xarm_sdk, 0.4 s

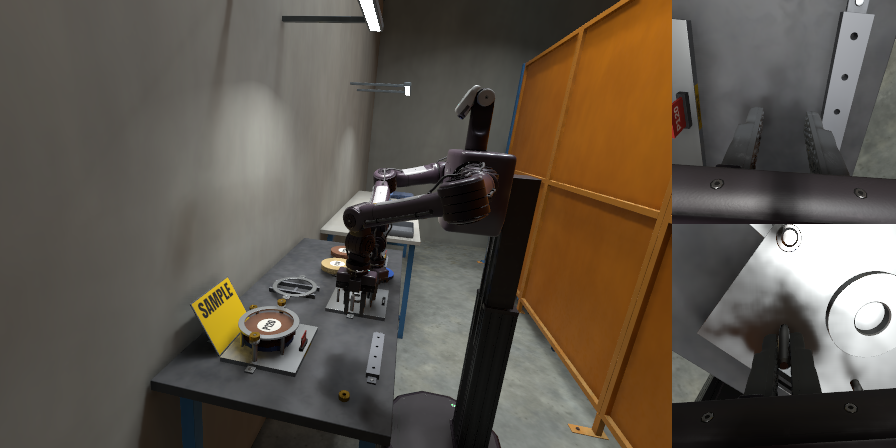R 349 114 58, 0 0 -100, 71 -70 0, 9. L 379 372 132, 0 0 -100, -100 0 0, 34. Base. Camera 276 1264 624, 19 -95 -25, -98 -21 7
right.set_servo_cartesian([348.9, 114.0, 58.0, -179.9, -0.2, 45.2])
right.set_gripper_position(70)
left.set_servo_cartesian([378.6, 371.7, 132.5, 179.9, -0.3, -89.8])
left.set_gripper_position(261)
base.move(0.0, 0.0, 0.0)

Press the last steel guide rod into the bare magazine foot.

right.set_servo_cartesian([348.9, 114.1, 49.9, -179.9, -0.2, 45.2])
right.set_gripper_position(2)
left.set_servo_cartesian([378.5, 371.7, 132.5, 179.9, -0.3, -89.8])
